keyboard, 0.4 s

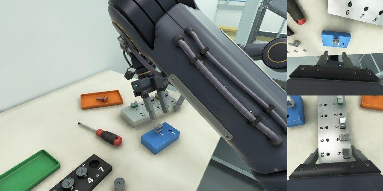R 129 423 680, -41 87 -29, -58 0 81, 100. L 65 334 469, 34 86 -38, 74 0 67, 47. Camera 444, 2 50 86, 100 -4 0

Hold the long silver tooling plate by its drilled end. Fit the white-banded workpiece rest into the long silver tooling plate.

R> x5 L> f37
